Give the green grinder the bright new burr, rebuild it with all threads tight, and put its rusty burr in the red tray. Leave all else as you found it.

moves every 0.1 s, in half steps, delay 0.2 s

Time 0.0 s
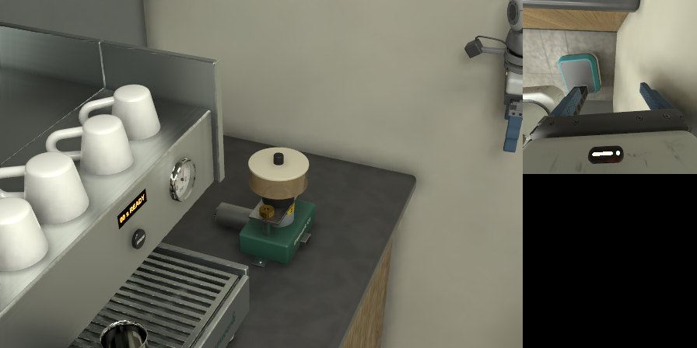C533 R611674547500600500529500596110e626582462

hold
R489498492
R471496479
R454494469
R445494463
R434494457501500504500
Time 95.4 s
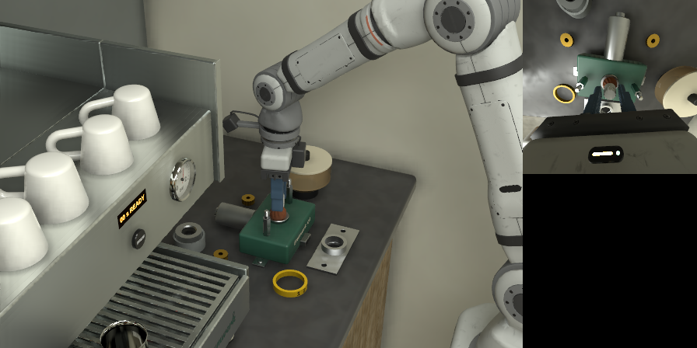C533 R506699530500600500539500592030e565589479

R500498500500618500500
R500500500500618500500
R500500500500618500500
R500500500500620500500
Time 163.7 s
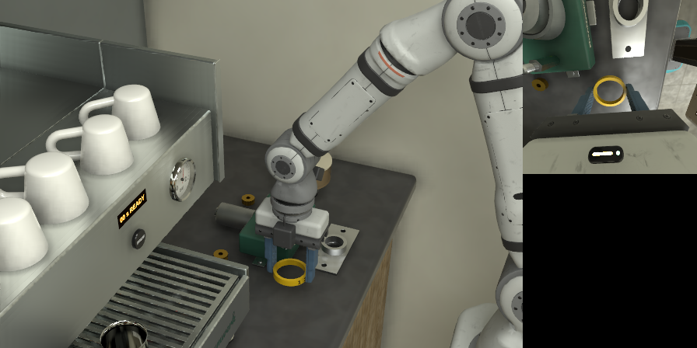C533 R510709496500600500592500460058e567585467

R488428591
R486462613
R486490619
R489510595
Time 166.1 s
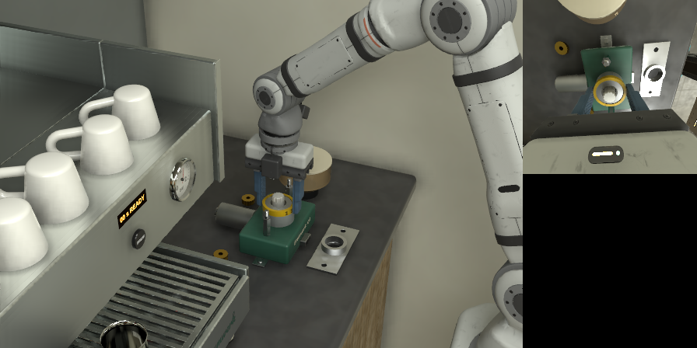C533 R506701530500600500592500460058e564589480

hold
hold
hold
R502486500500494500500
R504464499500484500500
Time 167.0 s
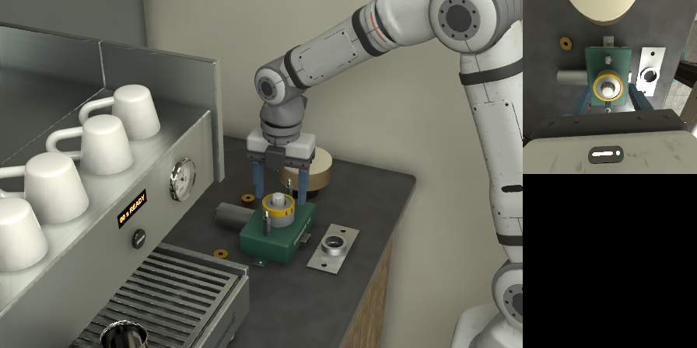C533 R508695529500600500597500474068e567587477

R586528465500398500500
R565562474500398498500
R539576486500402498500
R517566495498406498500
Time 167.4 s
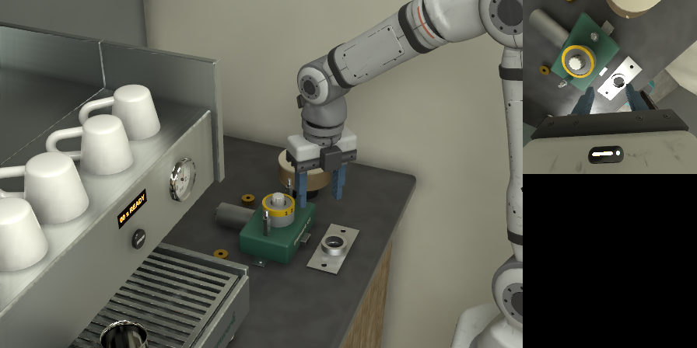C533 R526694522499600500589501545058e580582468

R506542499500430500500
R502518498500466500500
hold
hold
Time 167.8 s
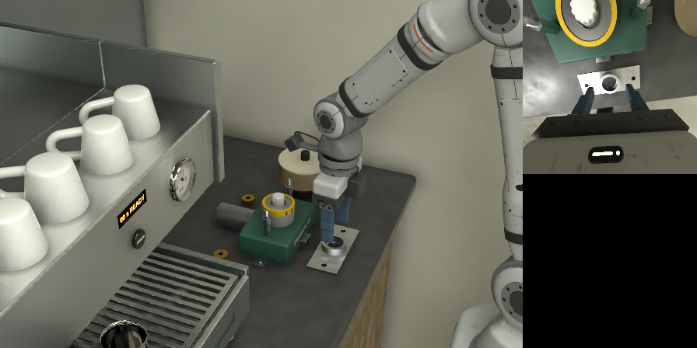C533 R531708520500600500541500591058e576584473

hold
hold
R500518500
R498534500
R498536500
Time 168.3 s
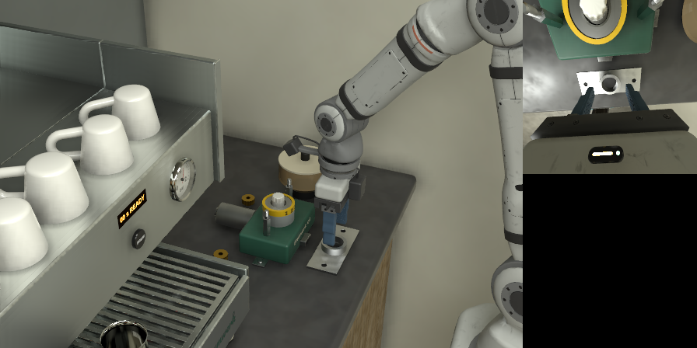C533 R531708520500600500540500592058e576584473

R500528500500500500478
R502516498
R500506500
hold
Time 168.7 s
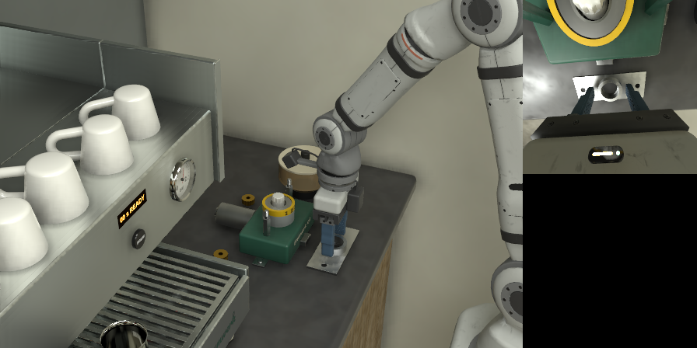C533 R531715520500600500540500591058e572586476

hold
hold
hold
R500476500
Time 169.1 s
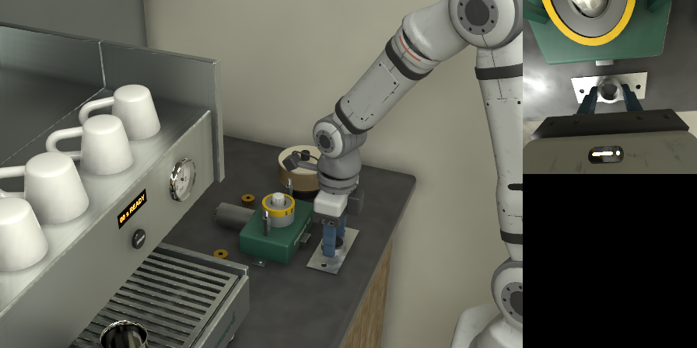C533 R531716520500600500540500591045e572586477

R498448502
R487420506
R472404512
R446406522
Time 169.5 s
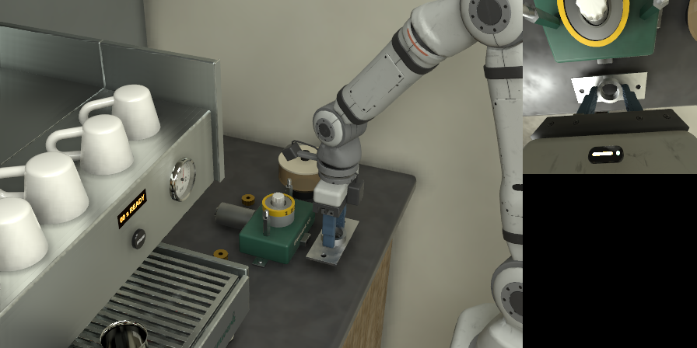C533 R530709520500600500540500591045e575584474

R425420529
R414446535
R416468534
R437496525
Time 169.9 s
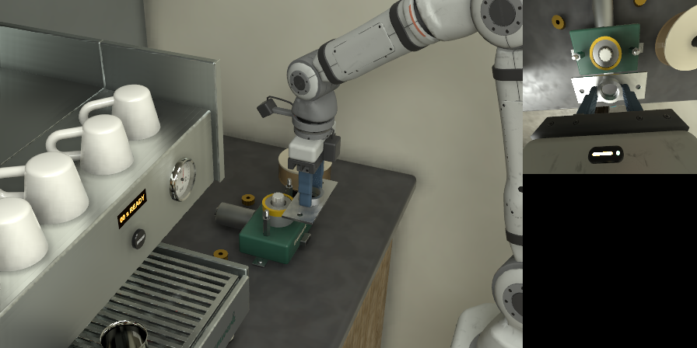C533 R518690525500600500540500591045e577583470

R463516515
R487516506
R498506502
hold
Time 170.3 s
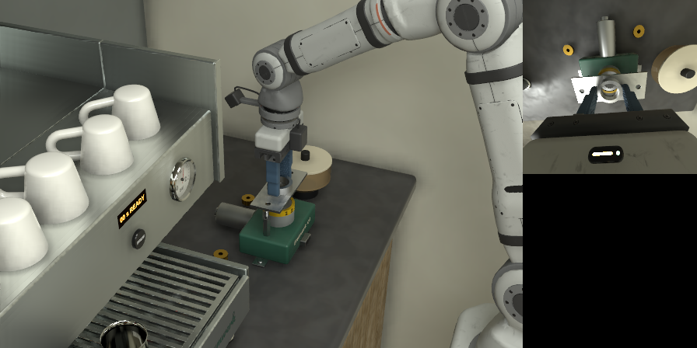C533 R506690530500600500540500592045e567587477

hold
R498502500
R498506500
R500514500
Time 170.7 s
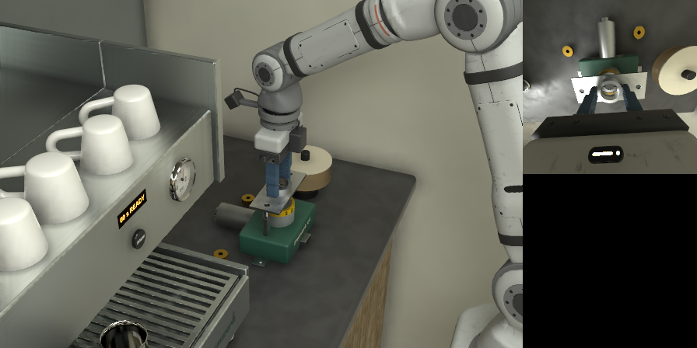C533 R506691530500600500540500592045e567587477

R500520500
R500522500
R500518498
R502510498
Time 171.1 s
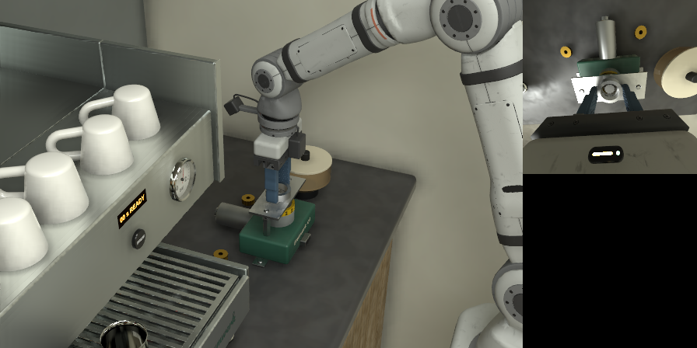C533 R506694530500600500540500592045e566588478

hold
hold
R500502500500500500513
hold
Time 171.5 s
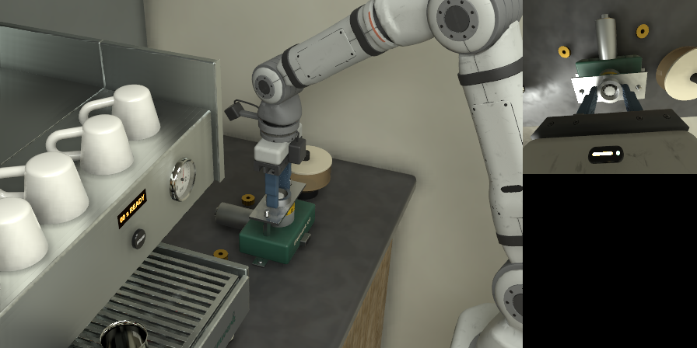C533 R506696530500600500540500592045e565588478

hold
hold
R498488500
R496468499
